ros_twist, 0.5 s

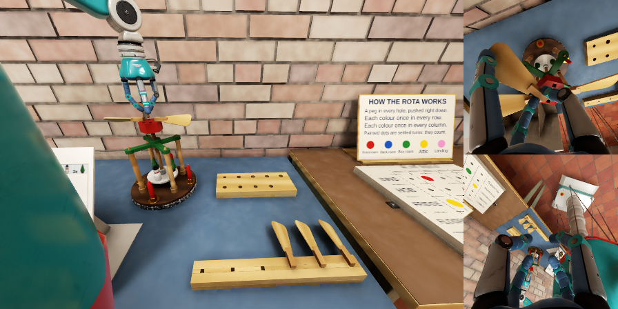R 299 -299 1256, 11 40 -91, -87 48 11, 40, tips 0 -26 123, 27 0 123, 0 27 123, -27 0 123. L 288 598 1073, 0 1 -100, 97 -24 -1, 8, tips 0 10 124, 86 0 117, 0 -11 124, -85 0 116. Base. Head 46 28. Camera 139 65 1166, 61 64 -47, 72 -70 0

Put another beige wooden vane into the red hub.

right_twist: {linear: {x: 0.000, y: 0.000, z: 0.000}, angular: {x: 0.00, y: 0.00, z: 0.00}}
right_gripper: {position: 0.040}
right_thumb: {thumb_x: 0.000, thumb_y: 0.000, thumb_z: 0.000}
right_index: {index_x: 0.000, index_y: 0.000, index_z: 0.000}
right_middle: {middle_x: 0.000, middle_y: 0.000, middle_z: 0.000}
right_ring: {ring_x: 0.000, ring_y: 0.000, ring_z: 0.000}
left_twist: {linear: {x: 0.002, y: 0.003, z: -0.019}, angular: {x: -0.03, y: 0.04, z: -0.01}}
left_gripper: {position: 0.000}
left_thumb: {thumb_x: 0.000, thumb_y: 0.000, thumb_z: 0.000}
left_index: {index_x: 0.000, index_y: 0.000, index_z: 0.000}
left_middle: {middle_x: 0.000, middle_y: 0.000, middle_z: 0.000}
left_ring: {ring_x: 0.000, ring_y: 0.000, ring_z: 0.000}
cmd_vel: {linear: {x: 0.000, y: 0.000}, angular: {z: 0.000}}
head: {pan: 0.00, tilt: 0.00}
